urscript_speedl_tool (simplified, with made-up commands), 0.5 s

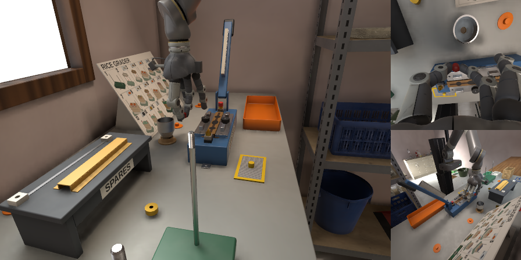R -46 234 697, 0 100 0, 41 0 91, 13, tips 0 -20 176, 30 94 176, 0 17 178, -30 94 176. Base. Camera 356, -2 39 92, 100 4 0

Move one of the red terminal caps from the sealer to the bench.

speedl(in_tool([0.035, 0.016, 0.086, 0.02, 0.00, -0.35]), a=5)
rq_move(255)
set_thumb([0.000, 0.000, 0.000])
set_index([0.000, 0.000, 0.000])
set_middle([0.000, 0.000, 0.000])
set_ring([0.000, 0.000, 0.000])
set_base([0.000, 0.000, 0.000])
